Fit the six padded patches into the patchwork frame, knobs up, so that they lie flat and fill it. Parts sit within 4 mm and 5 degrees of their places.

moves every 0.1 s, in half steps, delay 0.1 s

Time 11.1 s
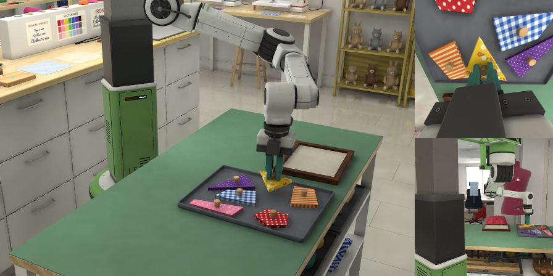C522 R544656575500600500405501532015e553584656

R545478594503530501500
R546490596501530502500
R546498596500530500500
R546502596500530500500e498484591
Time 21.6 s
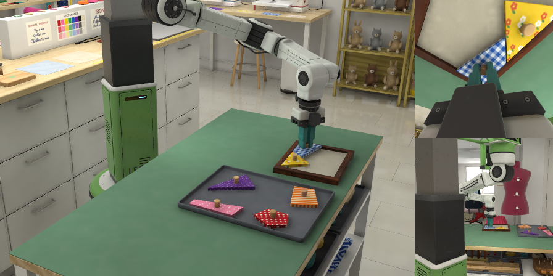C522 R579665643500600500407500463015e544588715

R497504503500500500511
R498504501
hold
hold
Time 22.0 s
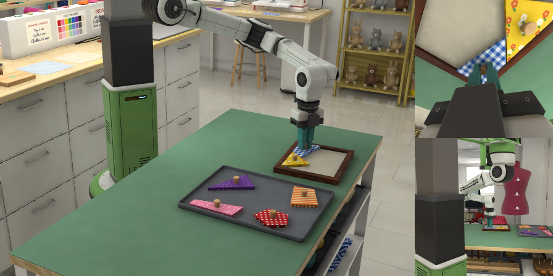C522 R579666643500600500407500462015e544588716

hold
hold
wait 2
R500480500500500500510
R498458494
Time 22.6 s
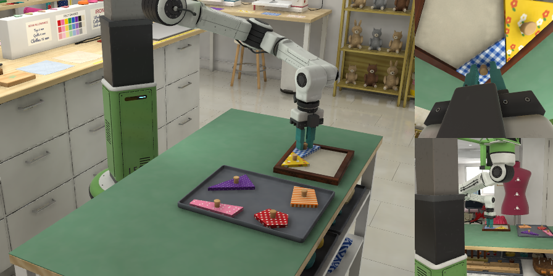C522 R579666643500600500407500462026e544588716

R494440470500504500500
R488436440500508500500
R482452412500514500500
R477472397500518500500e536484418
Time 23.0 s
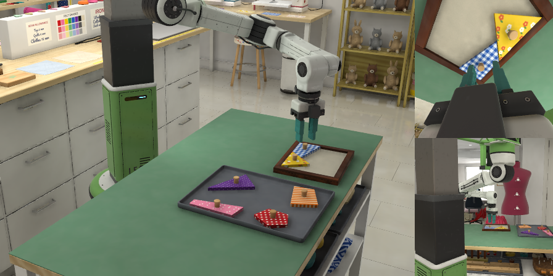C522 R577655637500600500406500465036e547583713

R476488389500518500500e533490407
R478494388500518500500e526498401
R476498389500520500500e519502399
R476500389500520500500e514500397
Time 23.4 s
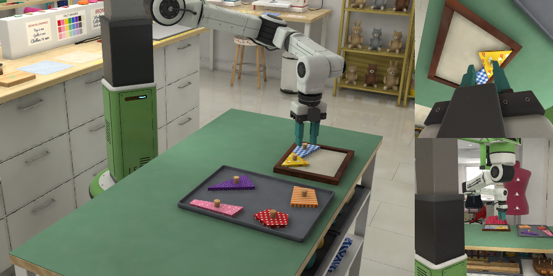C522 R573651614500600500403500477036e554581694

R476500389500518500500e507500396
R476502389498518501500e502498393
R476504389497518499500e494500396
R478508392499518498500e487504393
